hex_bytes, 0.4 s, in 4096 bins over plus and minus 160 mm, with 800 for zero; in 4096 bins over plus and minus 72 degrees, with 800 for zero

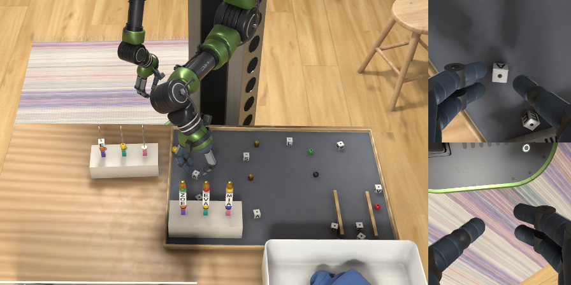R -208 1554 1721, -1 100 0, -62 0 -78, 27, tips 0 -23 145, 12 22 147, -12 22 147. L -21 1237 1068, 1 100 0, 88 0 -47, 25, tips 0 22 146, 12 -21 146, -12 -21 147. Base. Camera 2102, 2 73 68, 100 -2 0

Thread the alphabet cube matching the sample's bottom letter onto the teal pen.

800800800800800800C8B8008008008008008008008008007FC7F589F80B7FA800CC9800800800800800800800800800800800800
